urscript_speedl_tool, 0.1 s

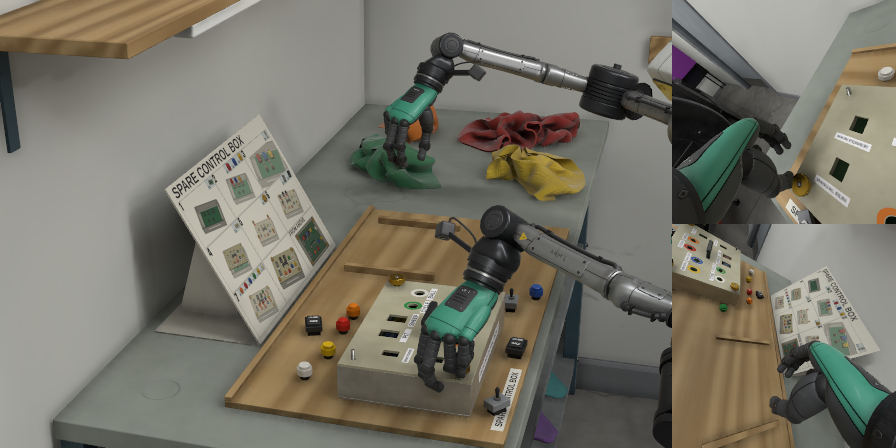R 132 712 2036, 0 100 1, -77 0 -63, 37, tips 15 21 124, 23 72 125, 6 73 125, -10 40 66, -21 39 60. L 141 806 1379, 1 100 0, 75 -1 67, 31, tips 9 -25 123, 24 -72 126, 6 -71 126, -10 -40 66, -21 -39 60. Base. Camera 898, -1 38 92, 100 2 0

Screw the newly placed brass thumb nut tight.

speedl(in_tool([0.000, 0.000, 0.000, 0.00, 0.00, 0.00]), a=5) # right
rq_move(157) # right
set_thumb([0.000, 0.000, 0.000]) # right
set_index([0.000, 0.000, 0.000]) # right
set_middle([0.000, 0.000, 0.000]) # right
set_ring([0.000, 0.000, 0.000]) # right
set_little([0.000, 0.000, 0.000]) # right
speedl(in_tool([0.034, -0.047, 0.000, 0.00, 0.00, 0.00]), a=5) # left
rq_move(167) # left
set_thumb([0.014, -0.002, -0.002]) # left
set_index([0.000, 0.000, 0.000]) # left
set_middle([0.000, 0.000, 0.000]) # left
set_ring([0.000, 0.000, 0.000]) # left
set_little([0.000, 0.000, 0.000]) # left
set_base([0.000, 0.000, 0.00])
